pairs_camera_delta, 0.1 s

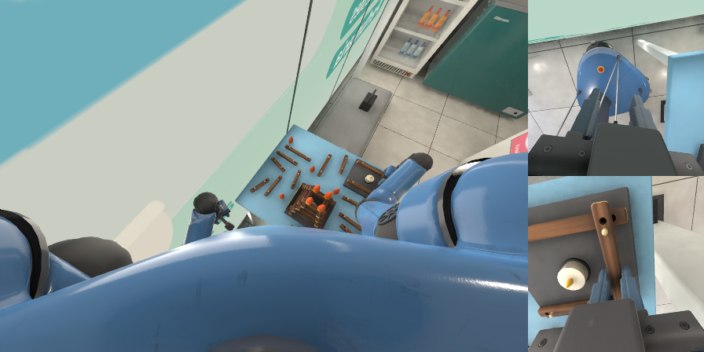R 590 43 870, 0 42 91, 83 51 -24, 17. L -186 181 770, 0 41 91, 80 -54 25, 42. Base. Camera 860, 0 -42 -91

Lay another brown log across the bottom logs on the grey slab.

R: position x=+0 y=+2 z=+5 rotation rx=+0.0 ry=+0.1 rz=+0.0 grip=-17 | L: position x=+0 y=+0 z=+0 | base forward=+0 left=+0 turn_left=+0.0
